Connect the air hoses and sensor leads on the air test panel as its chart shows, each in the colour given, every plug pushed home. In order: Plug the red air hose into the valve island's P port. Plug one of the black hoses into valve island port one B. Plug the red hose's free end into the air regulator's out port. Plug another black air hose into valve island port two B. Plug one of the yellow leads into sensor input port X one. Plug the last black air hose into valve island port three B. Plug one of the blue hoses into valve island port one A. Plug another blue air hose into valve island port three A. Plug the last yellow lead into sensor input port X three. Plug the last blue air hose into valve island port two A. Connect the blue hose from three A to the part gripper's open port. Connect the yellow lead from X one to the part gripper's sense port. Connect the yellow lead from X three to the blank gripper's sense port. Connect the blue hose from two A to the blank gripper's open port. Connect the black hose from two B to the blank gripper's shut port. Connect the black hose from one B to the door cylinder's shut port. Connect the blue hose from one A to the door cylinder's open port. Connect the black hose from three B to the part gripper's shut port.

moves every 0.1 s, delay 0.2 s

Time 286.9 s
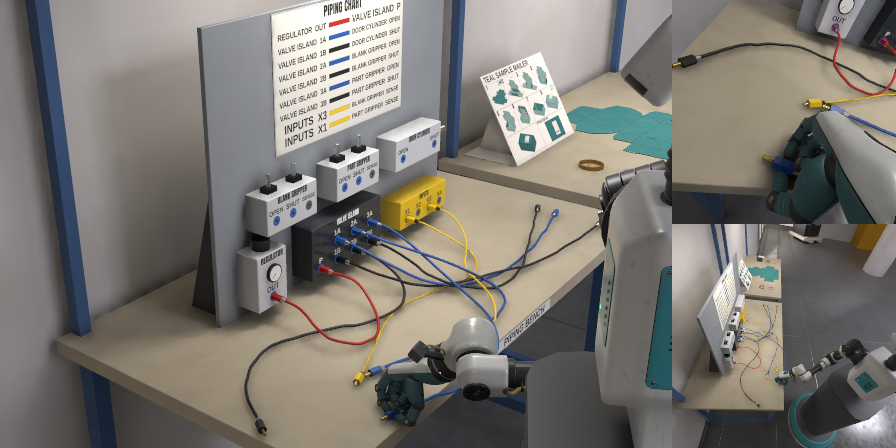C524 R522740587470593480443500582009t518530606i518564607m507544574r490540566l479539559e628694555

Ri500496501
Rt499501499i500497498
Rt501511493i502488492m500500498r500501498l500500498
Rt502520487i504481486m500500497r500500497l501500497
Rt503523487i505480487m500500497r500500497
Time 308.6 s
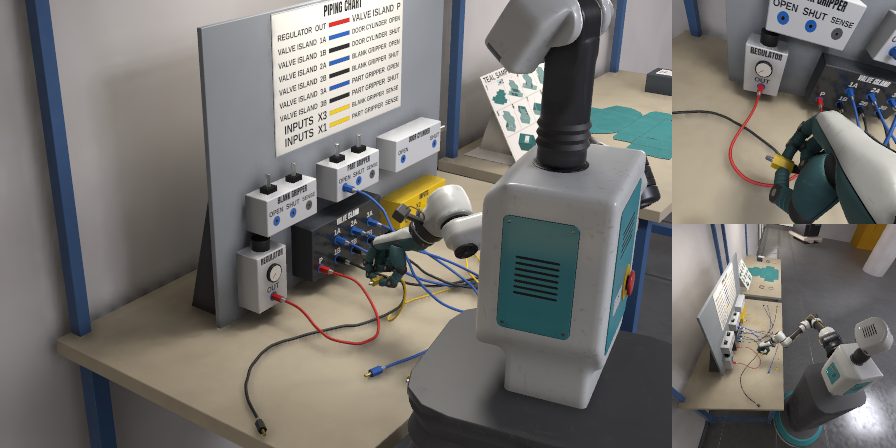C524 R518707650472593478440500580002t518534606i518558607m507545562r490544556l478542551e625646630

hold
B500498503
B498491511
B495482522
R500500502 B493473532
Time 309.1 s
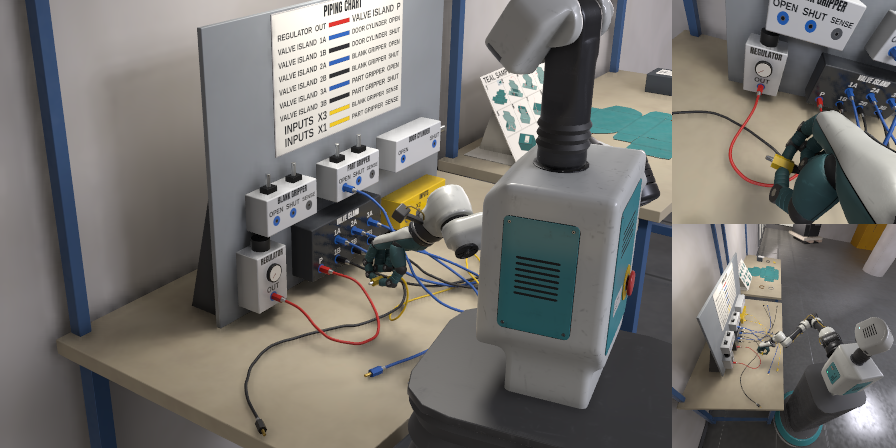C524 R517707650472593478439500579002t518534606i518558607m507545562r490544556l478542551e625645630

B492470536
B492472534
B494479525
B497489513
hold
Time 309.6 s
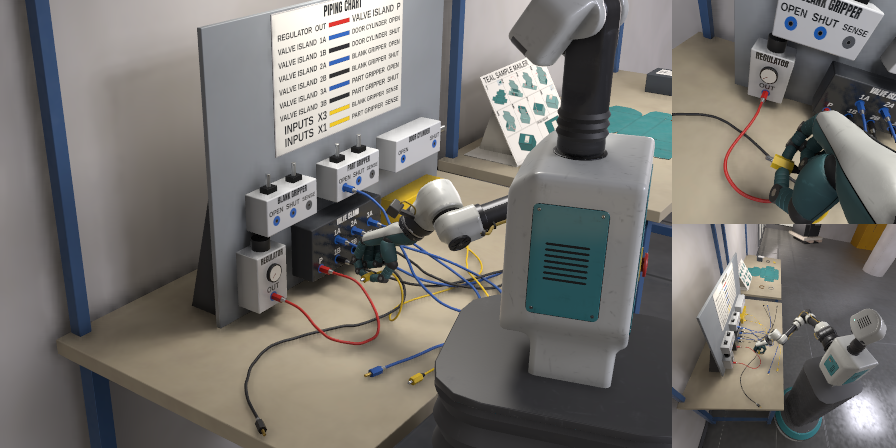C524 R513708656474593475431500572002t518534606i518558607m507545562r490544556l478542551e622646646

hold
hold
hold
hold
hold
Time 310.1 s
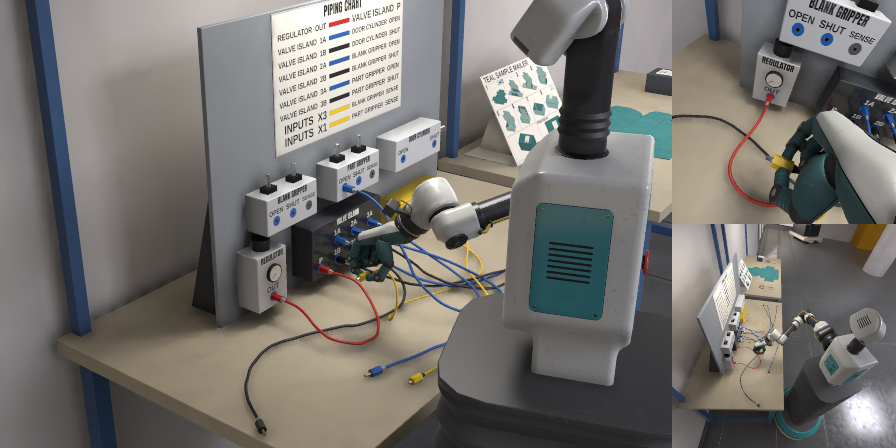C524 R511707654475593475430500571002t518534606i518558607m507545562r490544556l478542551e621646649

hold
hold
R498496501502500499500
R498493505504501498500
R497488510508501497500
